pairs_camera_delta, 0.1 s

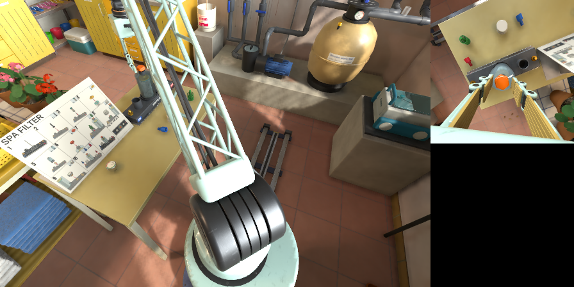R -395 -409 1076, 0 63 78, -81 46 -37, 54. Base. Camera 1623, 0 -63 -78

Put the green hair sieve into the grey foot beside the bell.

position x=+3 y=-7 z=-11 rotation rx=+0.0 ry=-1.6 rz=-2.0 | base forward=+0 left=+0 turn_left=+0.0
